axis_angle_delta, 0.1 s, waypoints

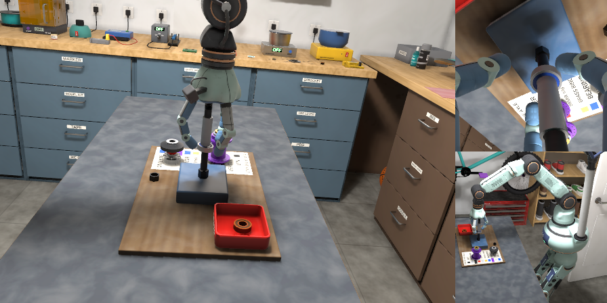R 571 80 981, -1 0 -100, -59 81 0, 54, tips 0 -29 147, 27 18 147, -36 24 148. Base. Camera 606 -622 1271, 0 92 -40, 99 4 9

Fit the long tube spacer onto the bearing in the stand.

position: 0.1 -0.2 0.7; rotation: -0.34 -0.89 0.32 0.2; gripper: 4.1; thumb: 0.0 0.1 0.0; index: -0.3 -0.4 0.0; middle: 1.1 -1.0 -0.1
base: 0.0 0.0 0.0
